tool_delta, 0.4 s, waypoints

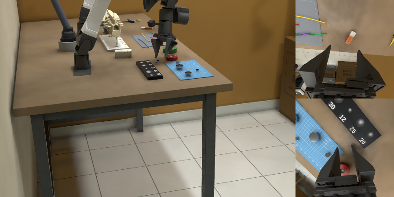R 35 509 1757, -8 92 -38, -95 4 31, 36. L -24 432 2383, 2 100 1, -15 -1 99, 75. Camera 548, -1 37 93, 100 3 0

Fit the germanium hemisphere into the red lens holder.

R479522492523521458500
